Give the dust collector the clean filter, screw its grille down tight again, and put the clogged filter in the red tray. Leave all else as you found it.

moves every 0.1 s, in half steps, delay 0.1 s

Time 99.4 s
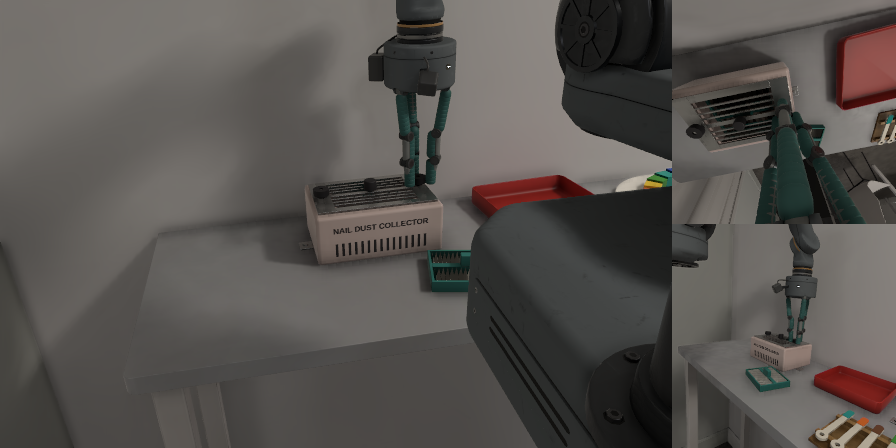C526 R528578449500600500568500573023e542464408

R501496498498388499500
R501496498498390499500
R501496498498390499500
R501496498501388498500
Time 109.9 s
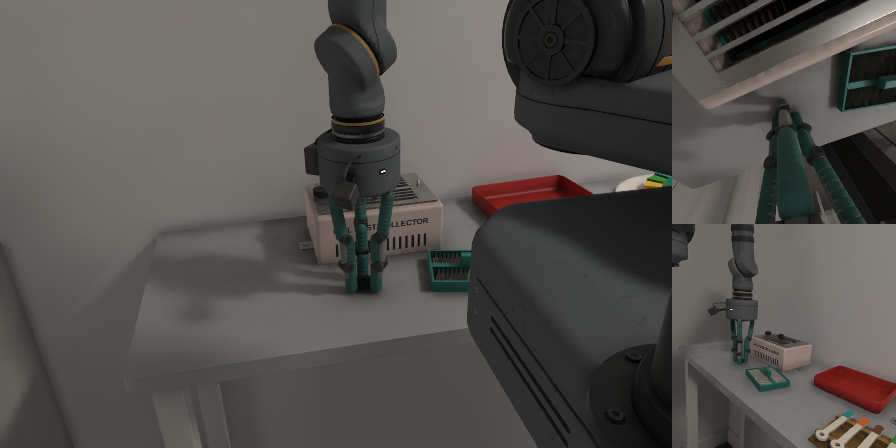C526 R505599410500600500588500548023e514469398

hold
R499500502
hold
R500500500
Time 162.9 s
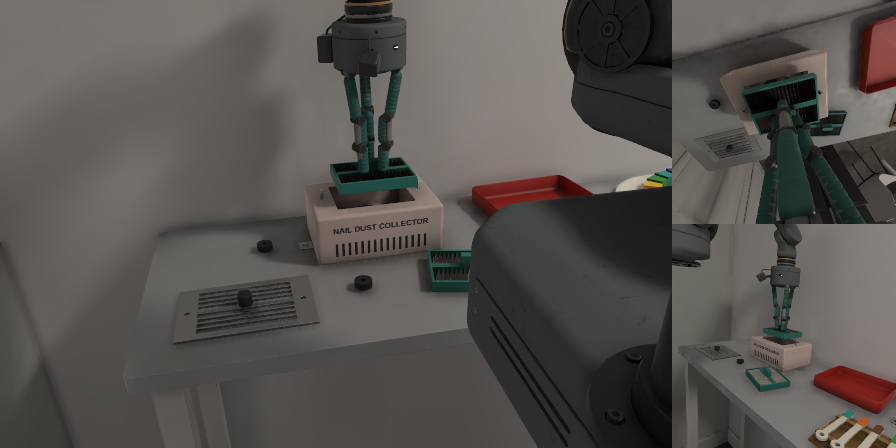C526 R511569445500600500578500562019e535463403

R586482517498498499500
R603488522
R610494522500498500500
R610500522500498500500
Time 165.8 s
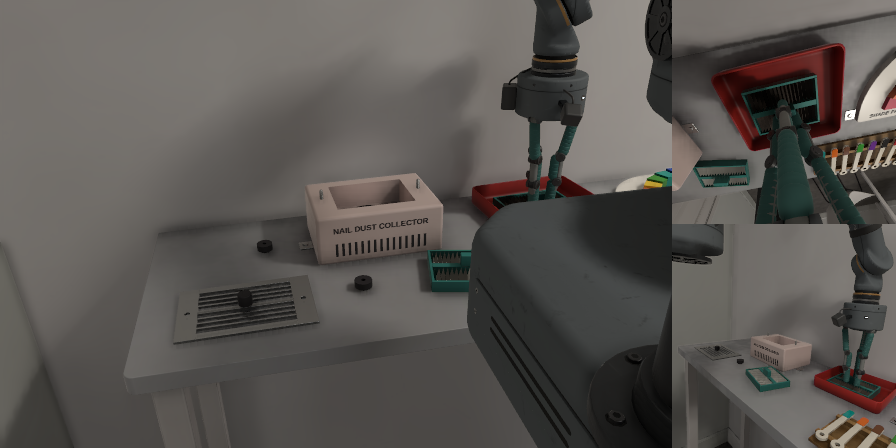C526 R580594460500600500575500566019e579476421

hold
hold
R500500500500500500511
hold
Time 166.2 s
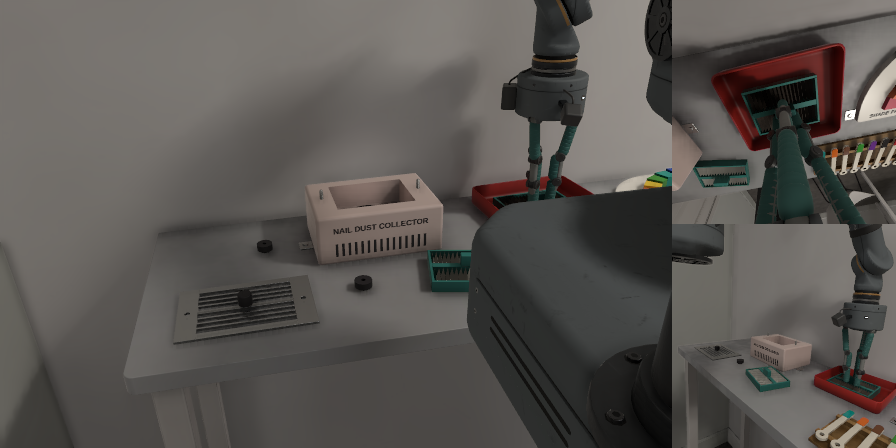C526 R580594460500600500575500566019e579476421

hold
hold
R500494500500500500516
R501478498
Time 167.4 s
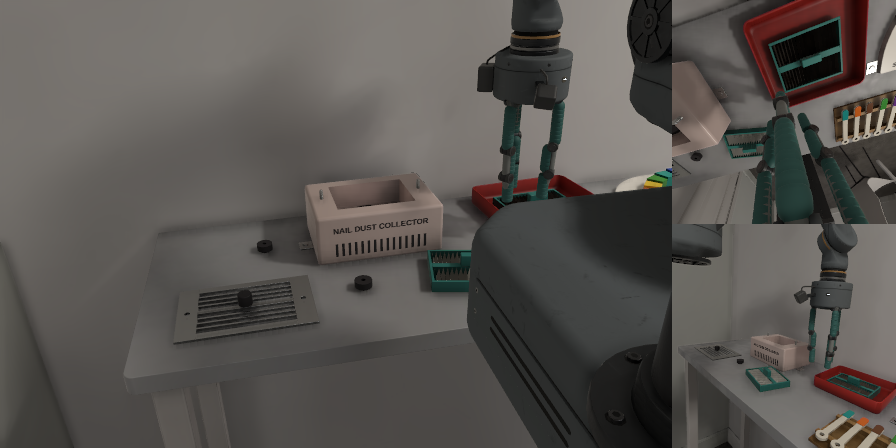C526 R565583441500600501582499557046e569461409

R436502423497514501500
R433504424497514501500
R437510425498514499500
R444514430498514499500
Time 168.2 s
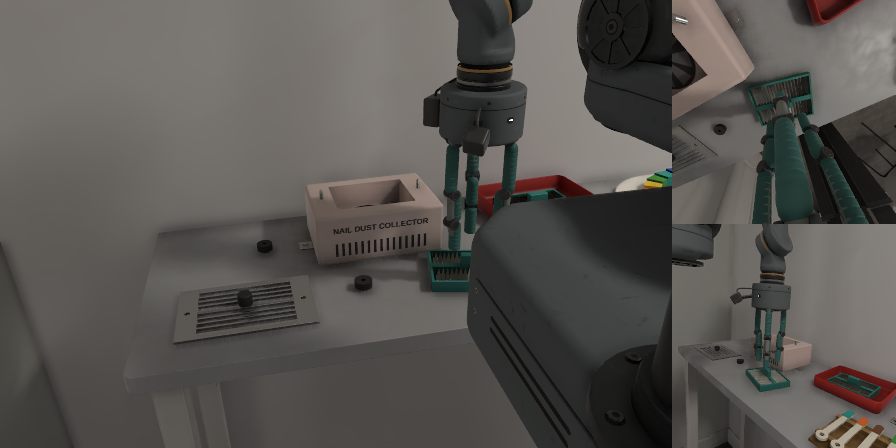C526 R542588414500600500591500542046e548456400

R497504497
hold
R500500500
hold
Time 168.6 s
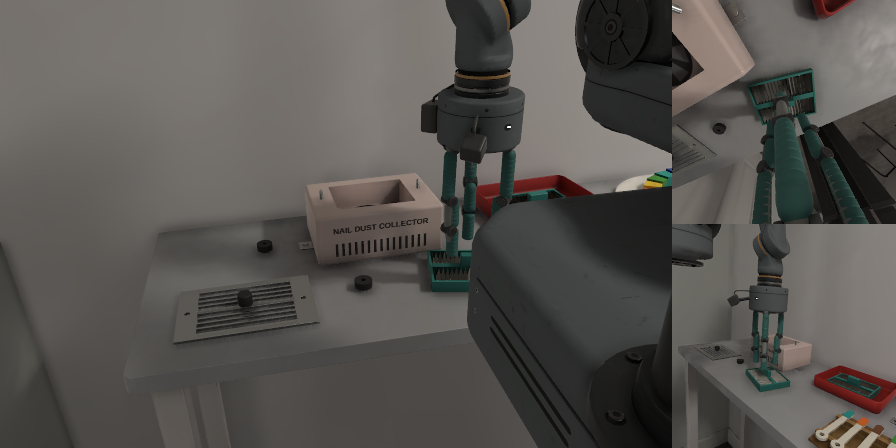C526 R541588413500600500591500542046e547457401

hold
R504506501500500500492
R507514503
R506524502
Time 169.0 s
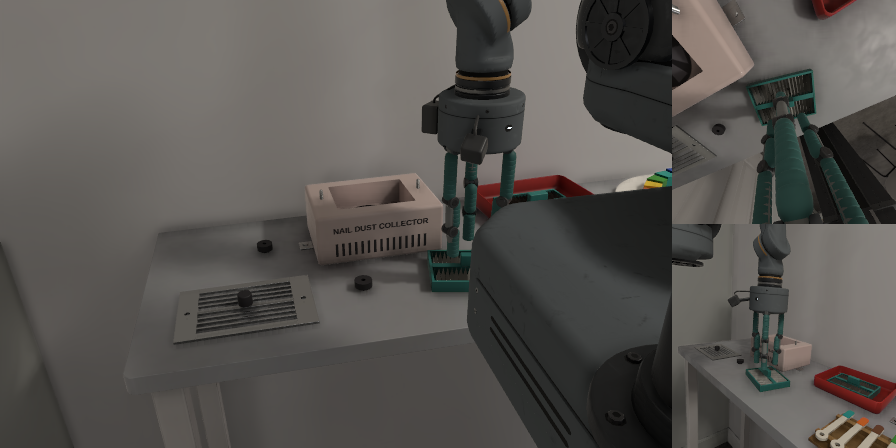C526 R542589413500600500591500542042e547457402

R502528501
R499524502e501522520
R500516500
R501508498
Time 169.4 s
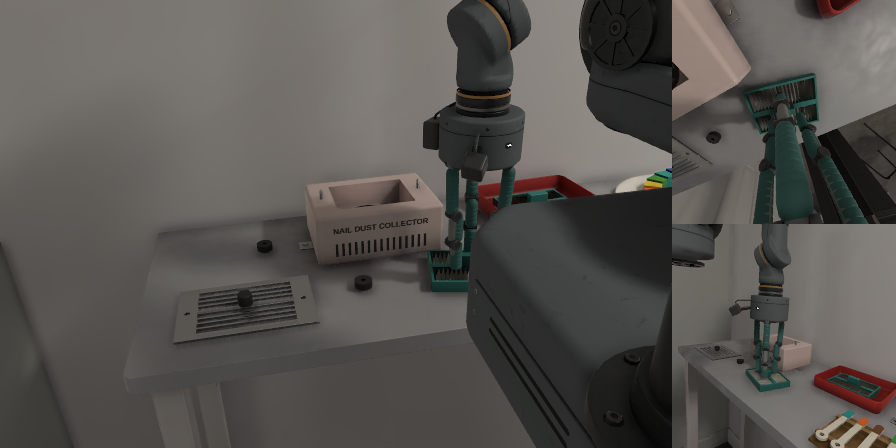C526 R542595414500600500591500542038e546462406

Re508504497
hold
R502500501500500500475
hold
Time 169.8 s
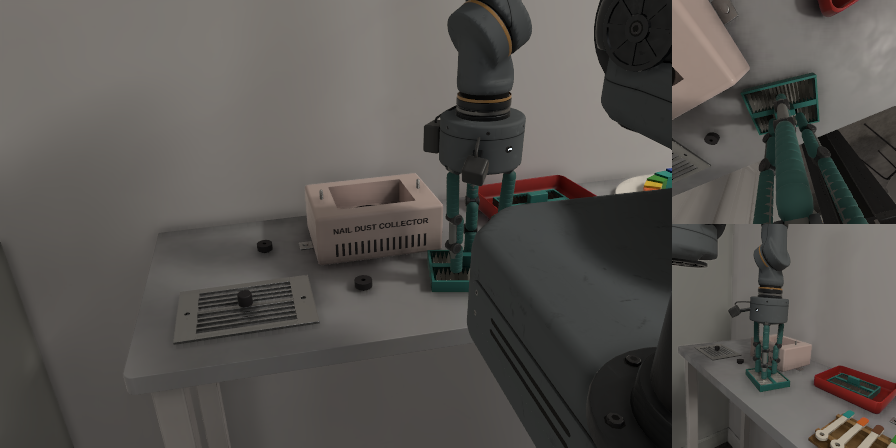C526 R543595413500600500591500542038e546463407

hold
hold
hold
hold
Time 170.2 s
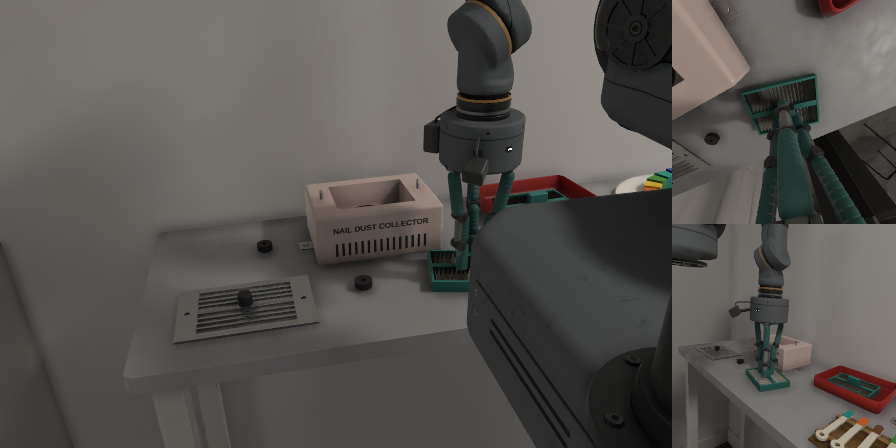C526 R543595414500600500591500542020e546463407

hold
R500500500500500500493
hold
hold
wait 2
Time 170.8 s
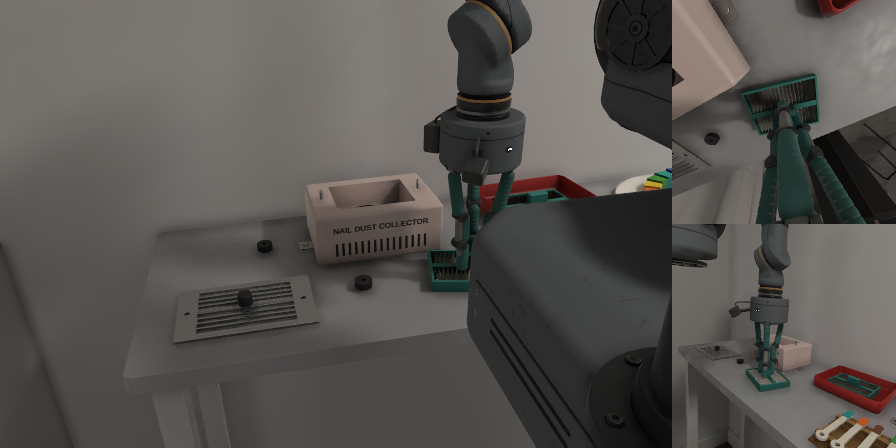C526 R543595414500600500591500542019e546463407

R500476500
R500448500500498500500
R501426498500496500500
R501414498498494499500
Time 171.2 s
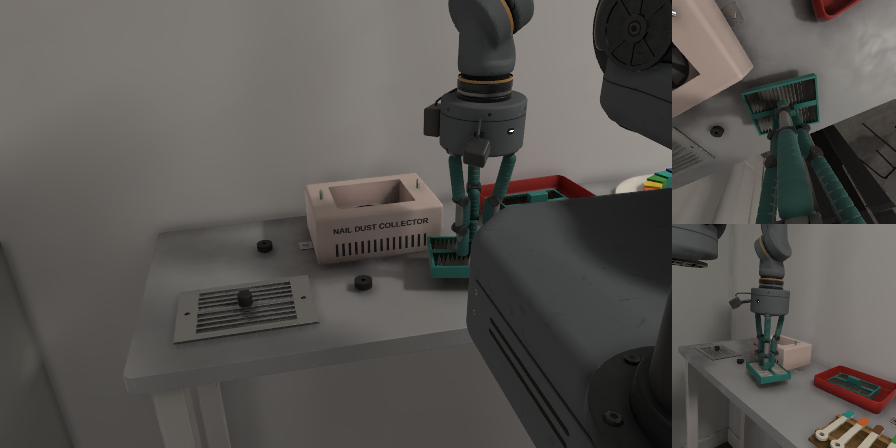C526 R542588414500600500590500543019e548458402

R499422502498492499500
R495438507498492499500
R484452517498492499500
R471458529500492500500
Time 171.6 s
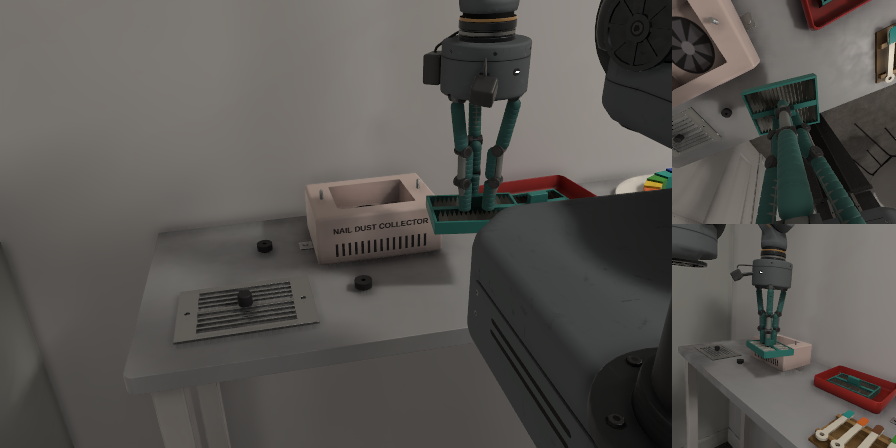C526 R542572414500600500588500548019e555449387

R454464544501492498500
R441468556501490498500
R431474565500490500500
R430482569502490501500
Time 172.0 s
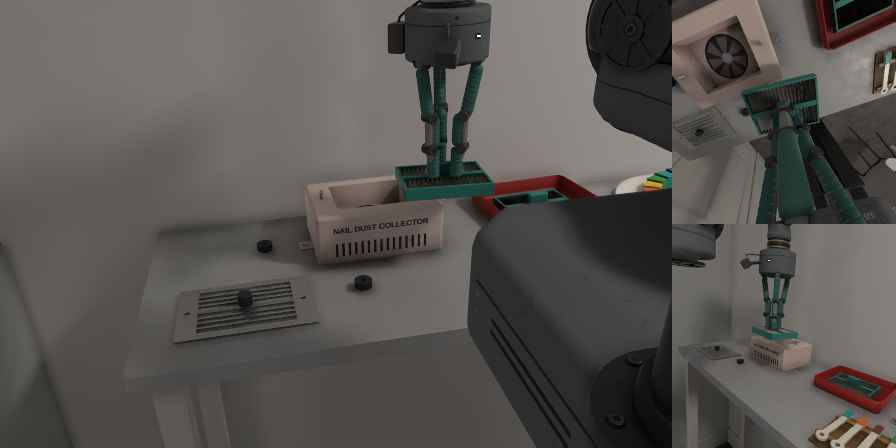C526 R531564425501600499584500554019e551449387

R432492568502488501500
R436500563502490501500
R444512555502492501500
R454520546502492501500
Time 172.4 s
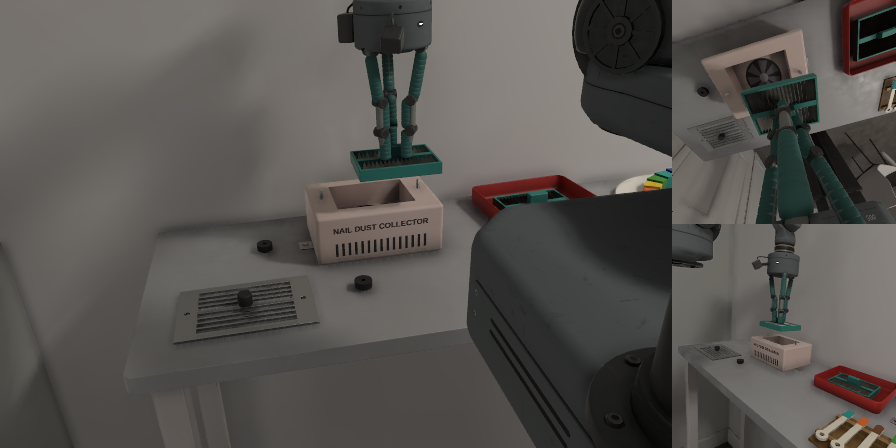C526 R516563438501600499580500560019e542456396

R468530532
R479536520503498503500
R489538511
R497536503
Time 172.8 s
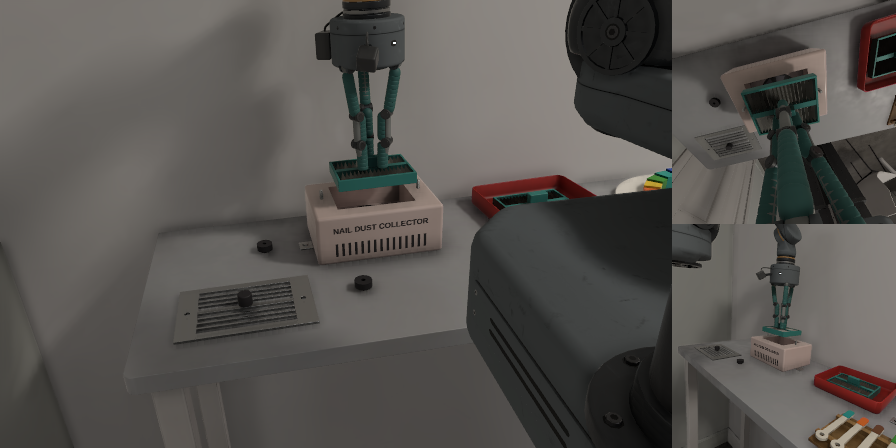C526 R510570445500600499578500562019e535463403

R500522500
R500506500500500500500
hold
hold
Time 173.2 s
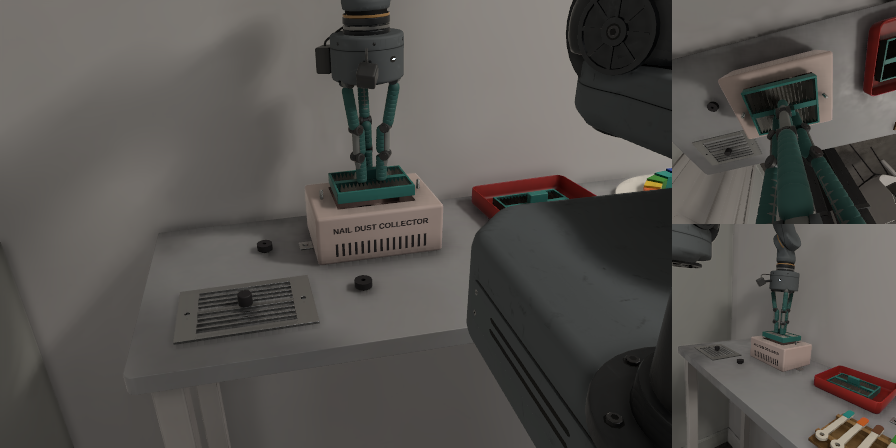C526 R510574445500600500578500563019e534465405

hold
R500502500
hold
R498506499
R498508499
R501510498
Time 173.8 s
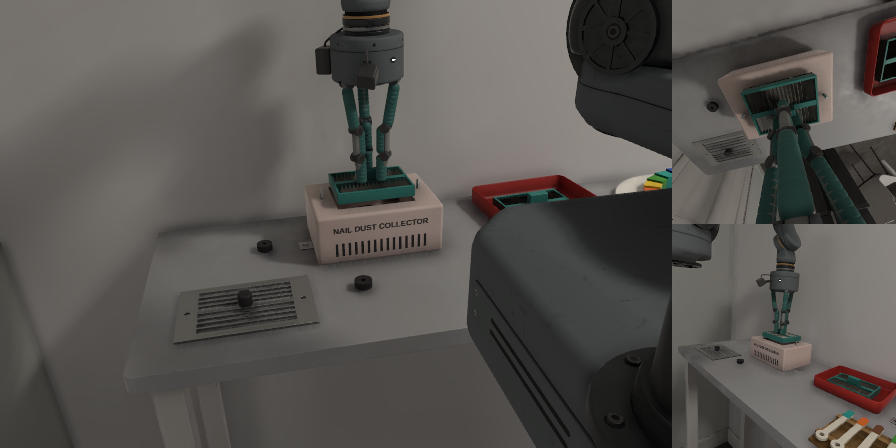C526 R510575445500600500578500563019e534465405

R501510498
R500510500
R500510500
R500510500
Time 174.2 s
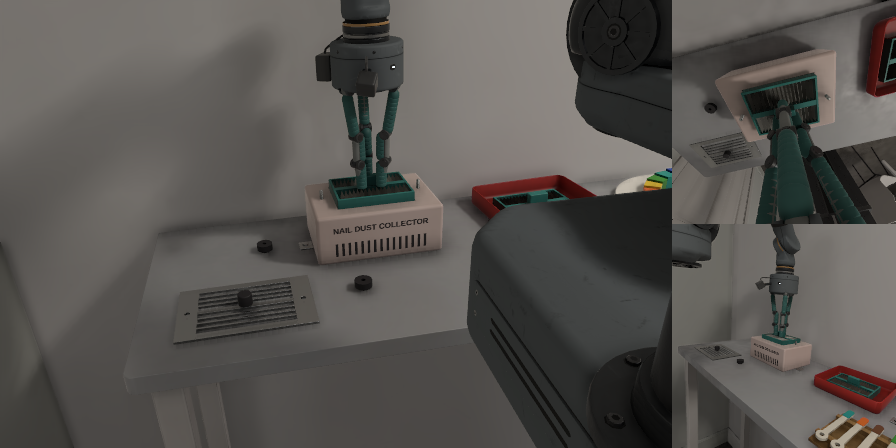C526 R510577445500600500578500563019e533466406

R500510500
R499510502
R500510500
R500510500
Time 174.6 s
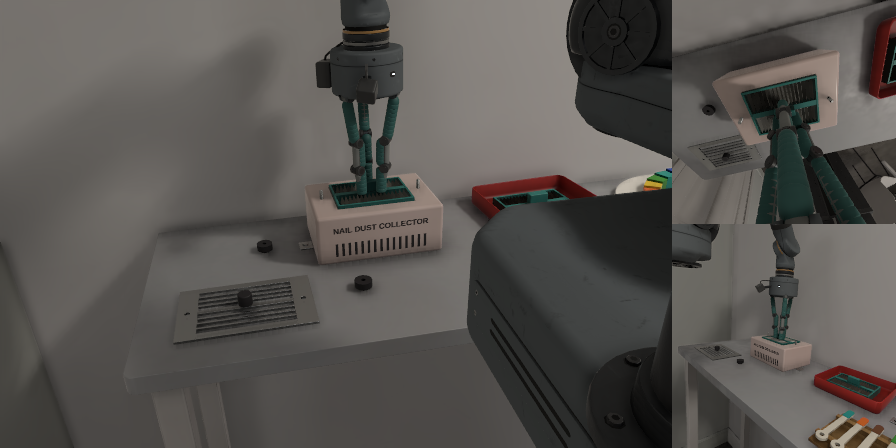C526 R509579445500600500578500563019e533468407

R500510500
R500508500
R500508500
R500510500
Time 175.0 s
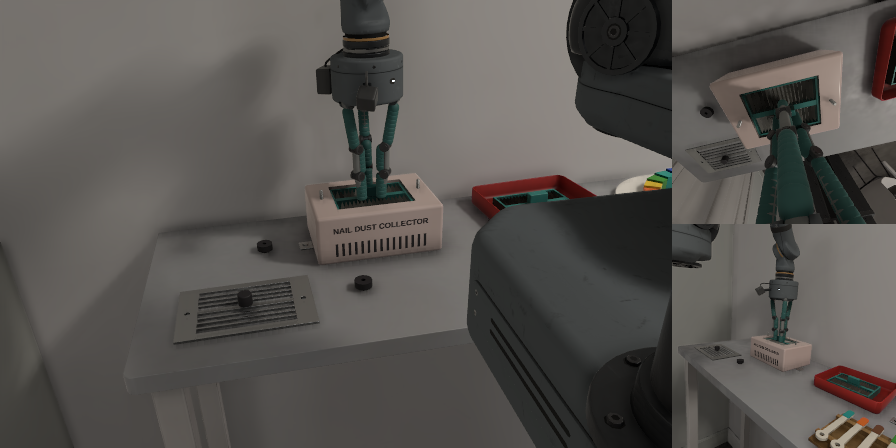C526 R509581445500600500578500563019e533469407

R500510500
R500510500
R500510500
R500510500
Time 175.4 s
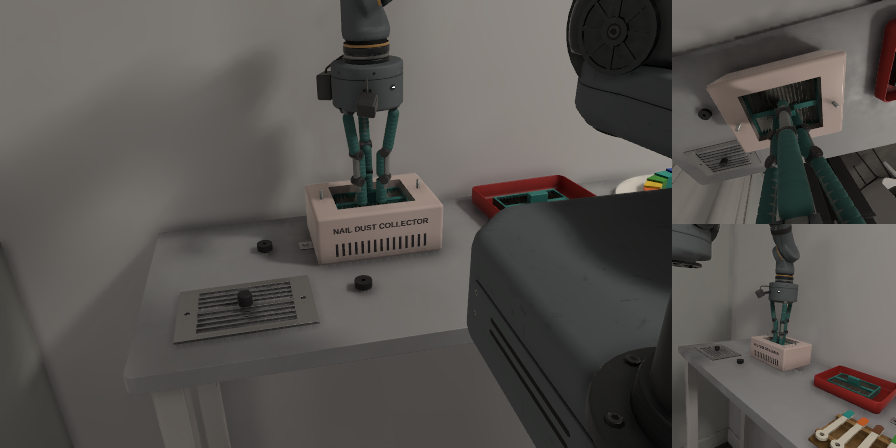C526 R510584445500600500578500562019e532470408

R500510500
hold
hold
hold
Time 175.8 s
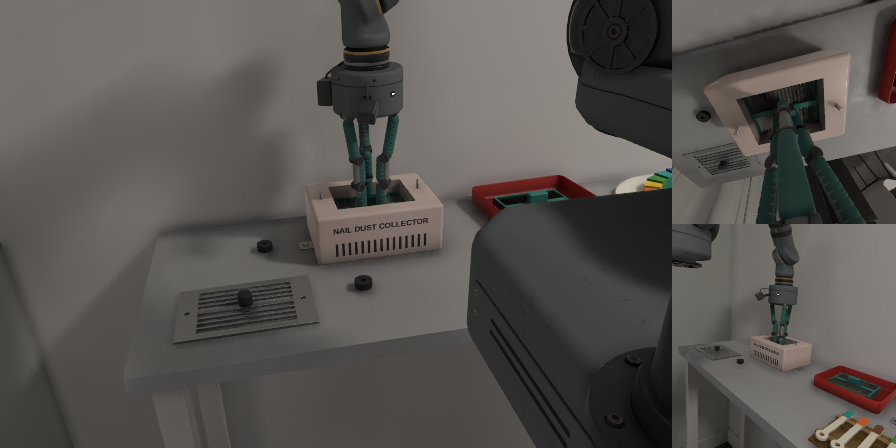C526 R510585445500600500578500562019e532471409

R500500500500500500511
hold
hold
hold
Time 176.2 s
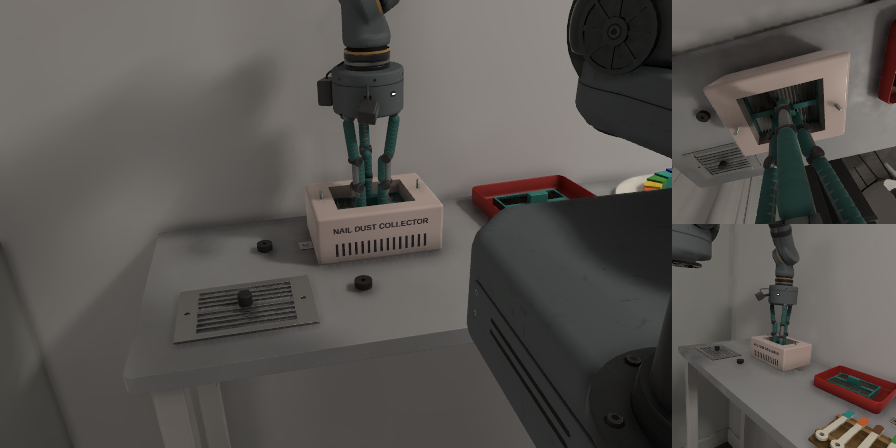C526 R510585445500600500578500562026e532471409

R500498500500500500514
R500478500
R497456497
R489444489500498500500
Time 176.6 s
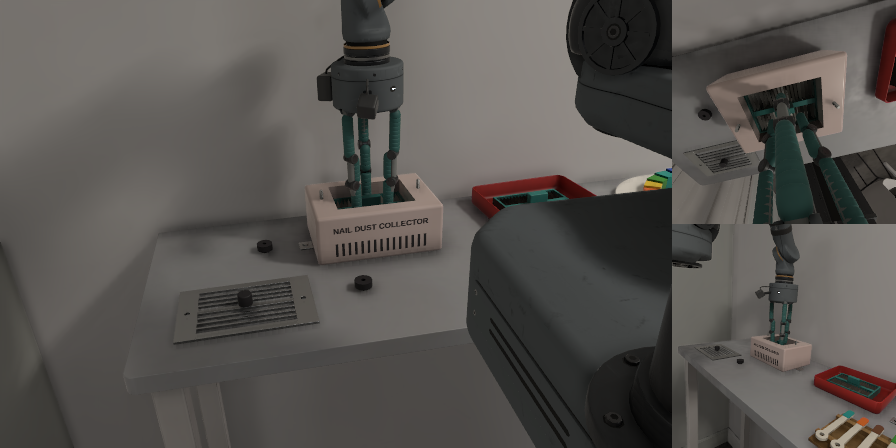C526 R509582445500600500578500562044e532470408

R480444479
R467454465499494497500
R452464453499492497500
R437478441500490500500
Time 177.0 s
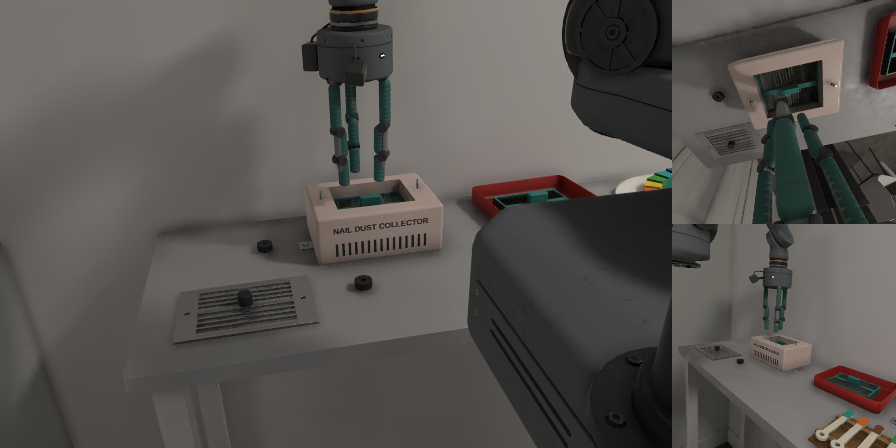C526 R504571439500600500576500565044e532463401

R430490433500490500500
R426504427500488500500
R424514427500488500500
R424524425498488499500
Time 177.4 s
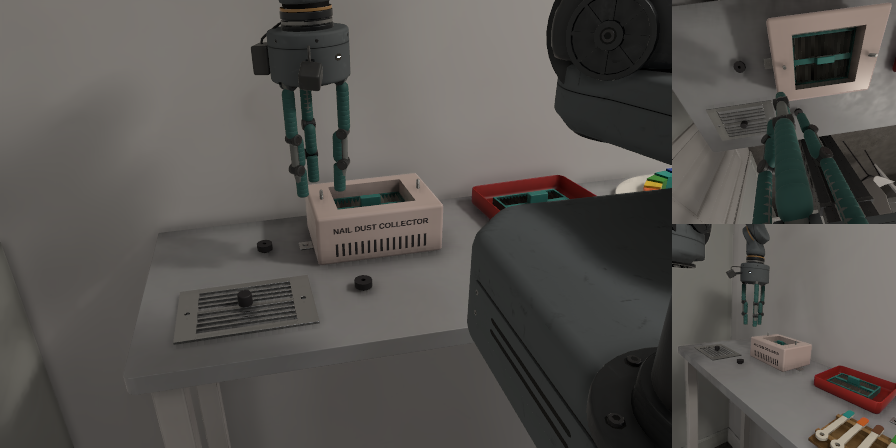C526 R489570424500600501570499571044e523460392

R426534427497488501500
R430544431499488502500
R437550436500488500500
R448556447500490500500
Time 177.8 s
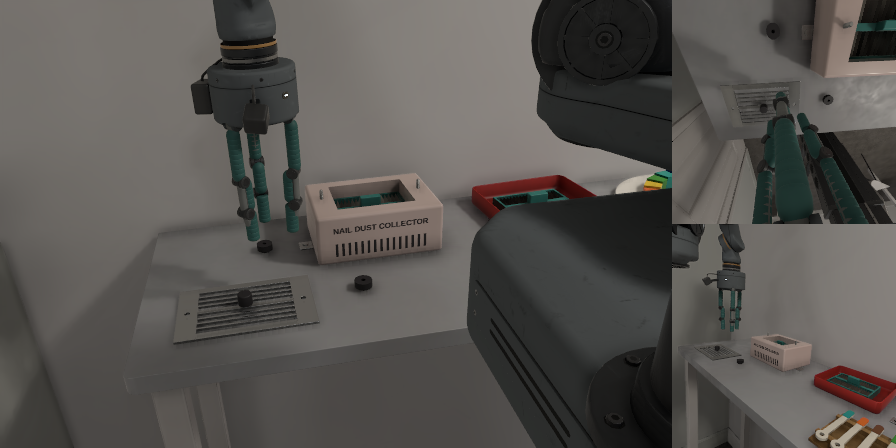C526 R474578409501600500564500577044e511463386

R458560460499494502500
R475552477499496502500
R489540489
R497522497
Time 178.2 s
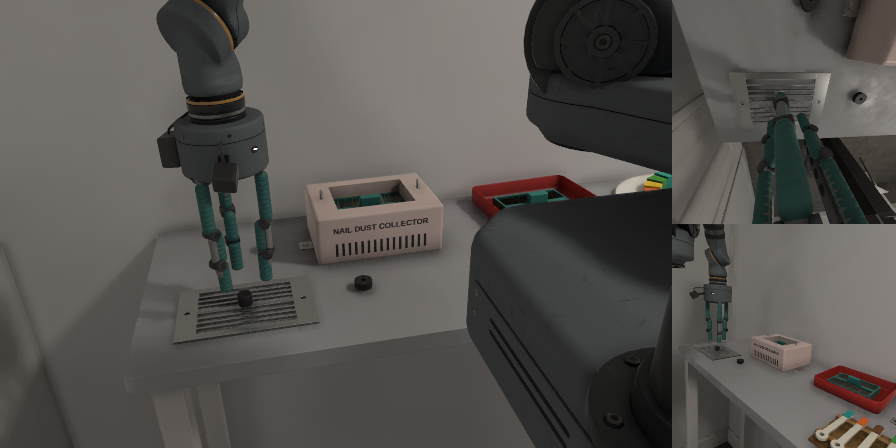C526 R466590401501600500560499580044e499471383

R498508499
hold
hold
R502500501
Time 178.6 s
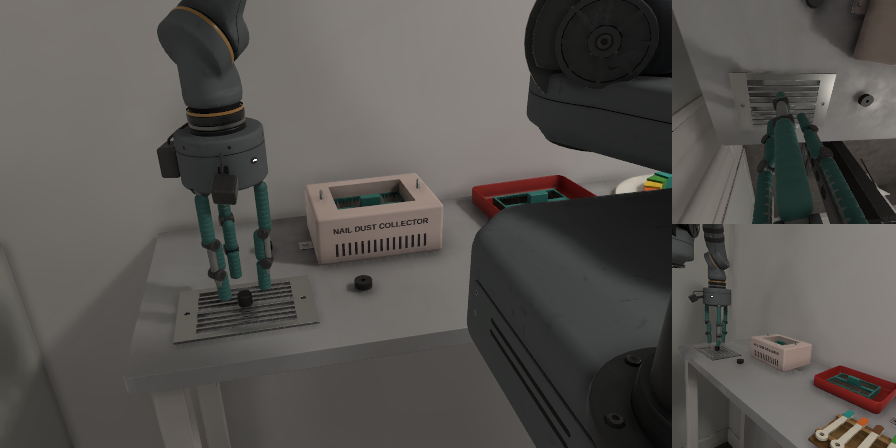C526 R465592401500600500560500580044e498472383

hold
hold
hold
R502516501500500500488
R503532499
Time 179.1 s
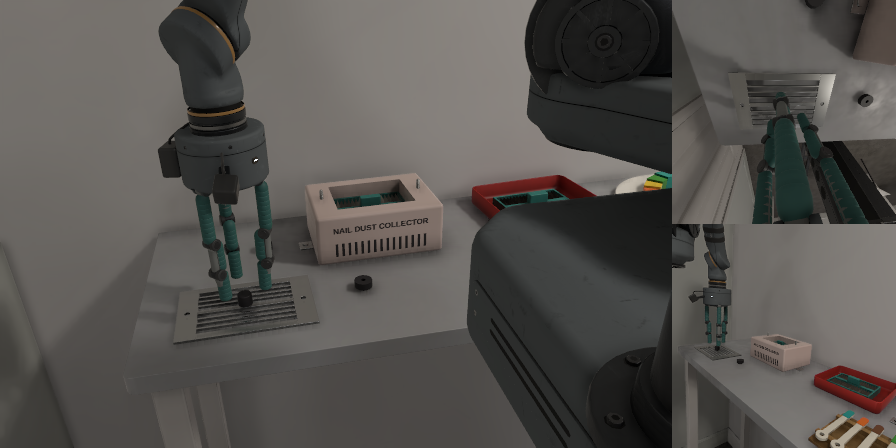C526 R466592401500600500560500580044e498472383

R500534500
R500522500
R500510500
hold
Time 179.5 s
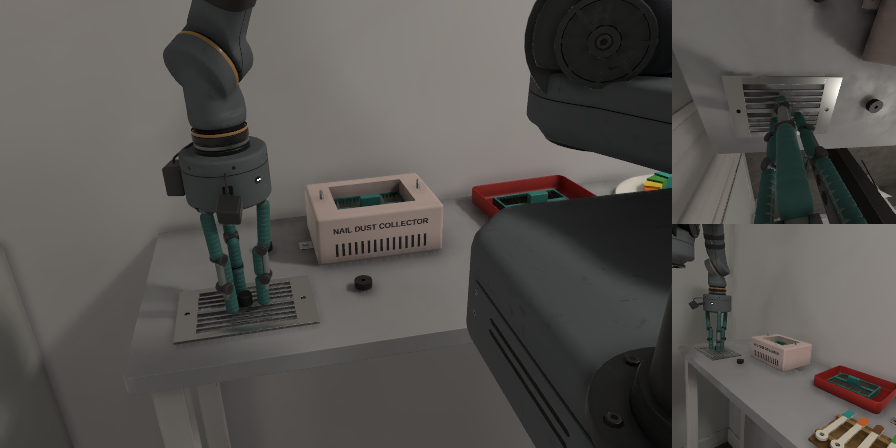C526 R466598401500600500560500580032e496476385

hold
R500500500500500500480
hold
hold
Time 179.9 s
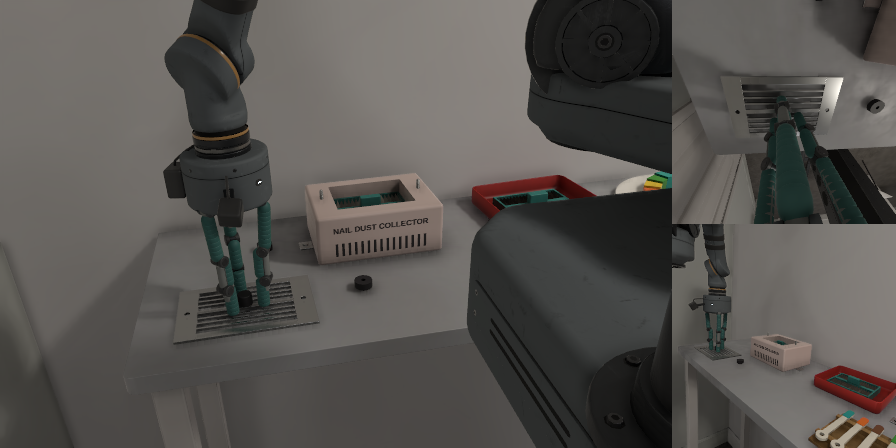C526 R466598401500600500560500580030e496477385

hold
hold
hold
R500500500500500500492
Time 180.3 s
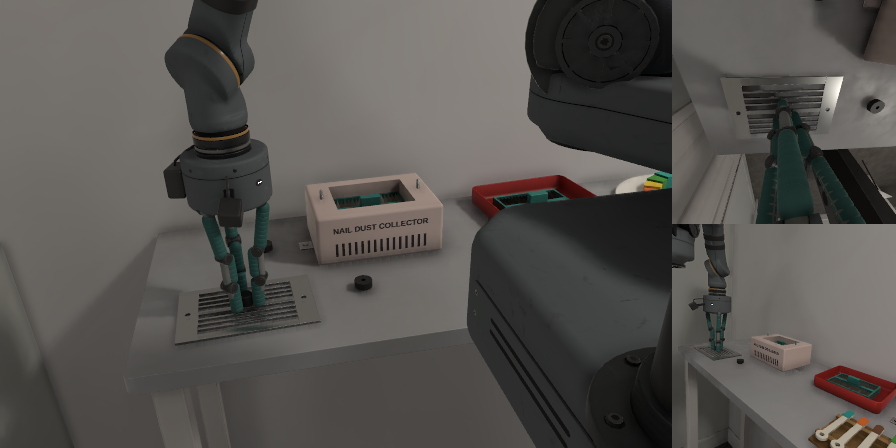C526 R466598401500600500560500580018e496477385

hold
hold
R500500500500500500504
hold
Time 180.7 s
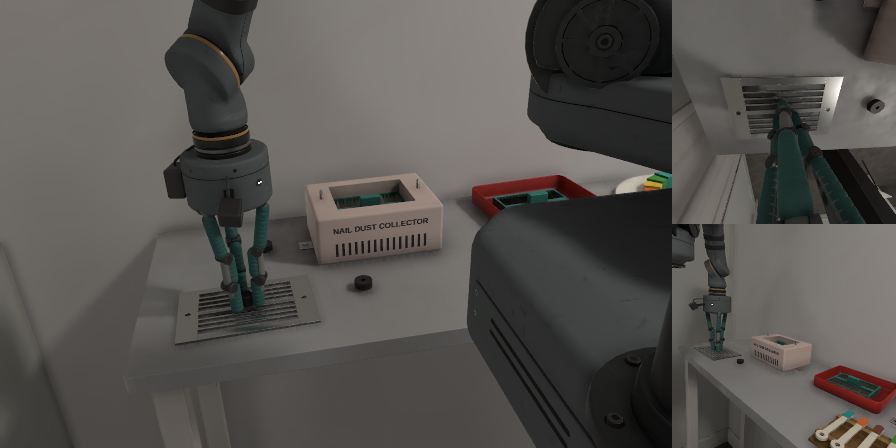C526 R466598401500600500560500580017e496477385

hold
hold
hold
R500474500
R500446500
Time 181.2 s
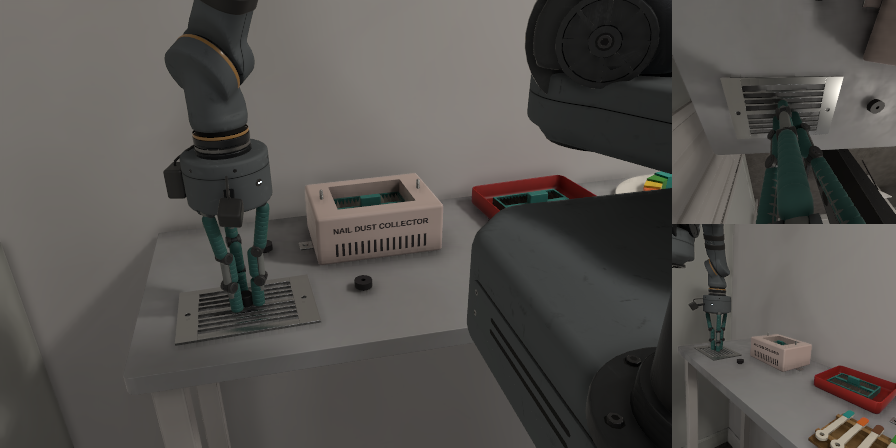C526 R466598401501600500560500580018e496477385

R500420500
R502408501500500500500
R503414503
R506430507
